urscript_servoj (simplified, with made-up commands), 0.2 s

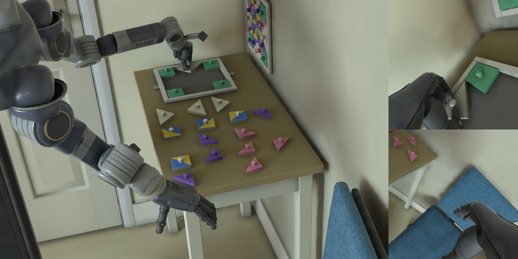R joints -36 36 91 133 -4 -112 -64, 342 -318 92, 0 0 -100, 100 0 0, 96, tips 15 -12 123, 21 106 124, 4 106 125, -13 107 122, -28 104 102. L joints 64 61 -70 55 21 -66 61, 535 614 13, 1 4 -100, -39 -92 -4, 10, tips 18 -28 107, 18 -63 108, 6 -43 71, -10 -41 63, -22 -40 57. Torso joints 528. Base. Camera 226 -1346 1001, 13 83 -54, 97 -21 -9
right: servoj([-0.6310, 0.6273, 1.5887, 2.3150, -0.0747, -1.9488, -1.1163])
right: rq_move(0)
right: set_thumb([0.015, -0.012, 0.123])
right: set_index([0.021, 0.106, 0.124])
right: set_middle([0.004, 0.106, 0.125])
right: set_ring([-0.013, 0.107, 0.122])
right: set_little([-0.028, 0.104, 0.102])
left: servoj([1.1170, 1.0593, -1.2158, 0.9594, 0.3682, -1.1550, 1.0658])
left: rq_move(229)
left: set_thumb([0.018, -0.028, 0.107])
left: set_index([0.018, -0.063, 0.108])
left: set_middle([0.006, -0.043, 0.071])
left: set_ring([-0.010, -0.041, 0.063])
left: set_little([-0.022, -0.040, 0.057])
set_torso([0.528])
set_base([0.000, 0.000, 0.0000])

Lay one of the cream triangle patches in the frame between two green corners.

left: servoj([1.1177, 1.0603, -1.2152, 0.9642, 0.3682, -1.1597, 1.0662])
left: rq_move(222)
left: set_thumb([0.018, -0.026, 0.106])
left: set_index([0.018, -0.065, 0.108])
left: set_middle([0.006, -0.043, 0.073])
left: set_ring([-0.010, -0.041, 0.065])
left: set_little([-0.021, -0.039, 0.058])
set_base([0.000, 0.000, -0.0001])
